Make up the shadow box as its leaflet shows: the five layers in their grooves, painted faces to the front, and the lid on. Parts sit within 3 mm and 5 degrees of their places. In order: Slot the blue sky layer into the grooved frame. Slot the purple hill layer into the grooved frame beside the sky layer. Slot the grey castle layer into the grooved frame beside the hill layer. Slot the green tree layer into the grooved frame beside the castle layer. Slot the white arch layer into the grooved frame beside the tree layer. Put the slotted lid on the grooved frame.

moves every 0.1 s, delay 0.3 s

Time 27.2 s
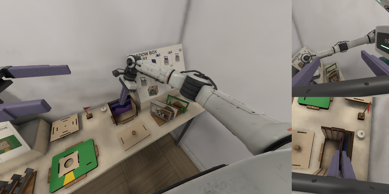C545 R465614349464591481449498586007e547554314 L456532291596507528528497404128e393587226

R506472497500502500500
R516474491500506500500
R530483483500511500500
R538493481499515500500
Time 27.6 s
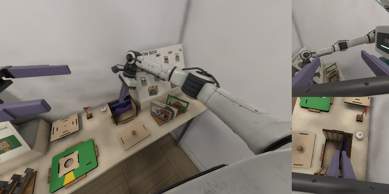C545 R466606349464591482450497587009e550550315 L456532291596507528528498404128e393587226

R539498483498517500500
R536500487498517500500
R533501491499517500500
R532502495499517499500
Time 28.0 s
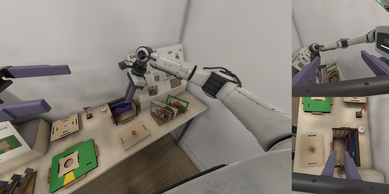C545 R481601342461591490470497595023e573552315 L456532291596507528528498404128e393587226

R530502498498517499500
R529502499498517500500
R529502499499517500500
R530502500499517499500
